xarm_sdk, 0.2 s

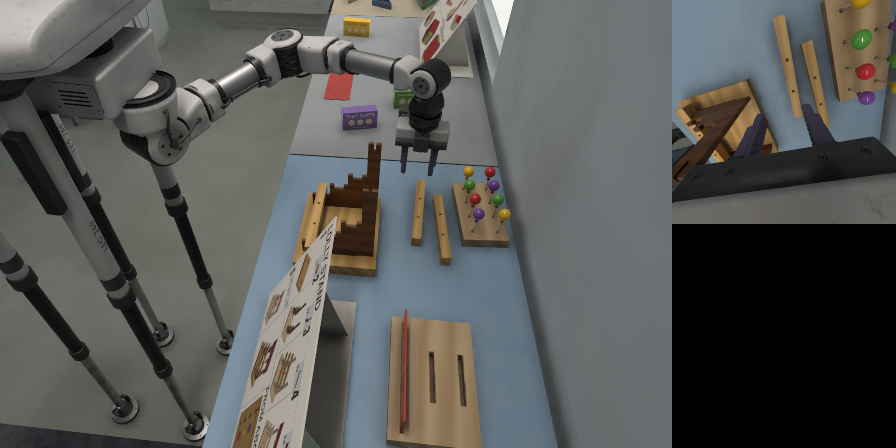R 773 156 170, 0 -1 -100, 100 0 0, 51. Base. Camera 745 -713 856, -13 69 -71, 98 18 -1
arm.set_servo_cartesian([772.8, 156.5, 170.3, 180.0, 0.5, 90.1])
arm.set_gripper_position(391)
base.move(0.0, 0.0, 0.0)

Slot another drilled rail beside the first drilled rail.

arm.set_servo_cartesian([789.3, 172.8, 123.2, 179.6, 0.2, 90.1])
base.move(0.2, 0.0, 0.0)
